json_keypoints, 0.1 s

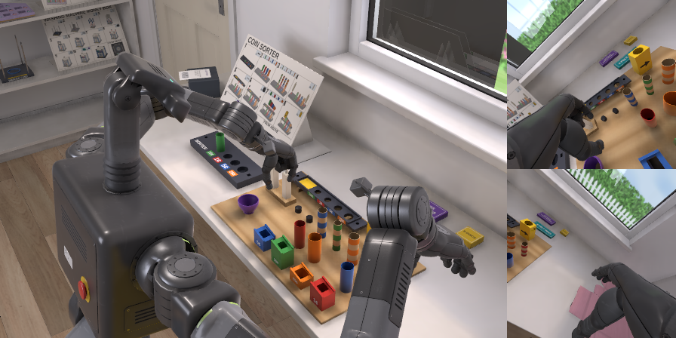R 419 -396 273, 0 0 -100, 100 0 0, 96, tips 15 -12 123, 21 106 124, 4 106 125, -13 107 122, -28 104 102. L 483 141 140, 0 0 -100, -100 0 0, 28, tips 15 -17 125, 15 -77 126, 7 -44 74, -10 -40 66, -21 -39 59. Base. Camera -201 -881 985, 43 72 -55, 85 -53 -3
{"right": {"points": [419.1, -395.9, 393.4, 360.8, -395.9, 273.5, 476.8, -396.0, 273.2], "thumb": [15.0, -12.0, 123.1], "index": [21.1, 105.6, 124.2], "middle": [4.0, 106.3, 125.3], "ring": [-12.5, 106.7, 121.6], "little": [-28.1, 104.4, 102.2]}, "left": {"points": [483.6, 140.5, 259.9, 459.2, 140.7, 139.9, 507.5, 140.8, 139.8], "thumb": [15.0, -16.9, 124.6], "index": [15.3, -76.6, 126.0], "middle": [6.6, -43.8, 73.6], "ring": [-9.8, -40.3, 65.6], "little": [-20.9, -38.7, 59.1]}, "base": [0.0, 0.0, 0.000]}

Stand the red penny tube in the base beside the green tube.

{"right": {"points": [419.2, -396.4, 393.3, 360.9, -396.3, 273.4, 476.9, -396.4, 273.1]}, "left": {"points": [478.5, 85.9, 252.7, 454.2, 86.0, 132.8, 502.5, 86.1, 132.7], "thumb": [15.0, -17.0, 124.6], "index": [15.3, -76.5, 126.0], "middle": [6.6, -43.9, 73.2], "ring": [-9.8, -40.2, 65.2], "little": [-20.6, -38.7, 59.2]}, "base": [0.1, -0.1, 0.000]}
